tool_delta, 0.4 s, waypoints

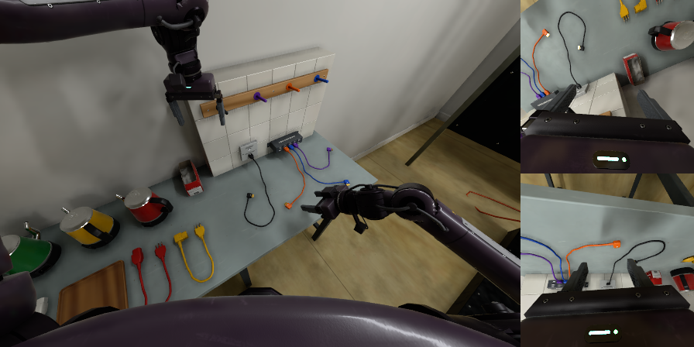R 181 535 310, -45 76 47, -72 0 -70, 70. L -171 296 440, 0 100 0, -100 0 -1, 110. Camera 634, 0 78 63, 100 0 0

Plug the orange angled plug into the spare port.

R512528581498492498463 L500500500500500500500
